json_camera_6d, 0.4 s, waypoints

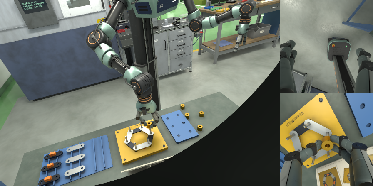R 42 148 789, 14 80 58, 97 2 -26, 16, tips 0 -17 145, 12 16 147, -12 16 146. L 660 -311 1091, 13 80 58, -65 51 -56, 126, tips 0 75 145, 12 -74 147, -12 -74 147. Base. Camera 680, -14 -80 -58
{"right": {"position": [0.042, 0.148, 0.789], "rotation": [0.218, -0.594, 0.774, 0.966, 0.020, -0.256], "gripper": 0.016, "thumb": [0.000, -0.017, 0.145], "index": [0.012, 0.016, 0.147], "middle": [-0.012, 0.016, 0.146]}, "left": {"position": [0.660, -0.311, 1.091], "rotation": [0.751, 0.299, -0.589, -0.647, 0.515, -0.563], "gripper": 0.126, "thumb": [0.000, 0.075, 0.145], "index": [0.012, -0.074, 0.147], "middle": [-0.012, -0.074, 0.147]}, "base": [0.000, 0.000, 0.000]}

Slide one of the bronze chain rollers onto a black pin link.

{"right": {"position": [0.045, 0.152, 0.792], "rotation": [0.226, -0.595, 0.772, 0.965, 0.025, -0.263], "gripper": 0.001, "thumb": [0.000, -0.007, 0.141], "index": [0.012, 0.007, 0.143], "middle": [-0.012, 0.009, 0.143]}, "left": {"position": [0.660, -0.311, 1.091], "rotation": [0.751, 0.299, -0.589, -0.647, 0.514, -0.564], "gripper": 0.126, "thumb": [0.000, 0.075, 0.145], "index": [0.012, -0.074, 0.147], "middle": [-0.012, -0.074, 0.147]}, "base": [0.000, 0.000, 0.000]}
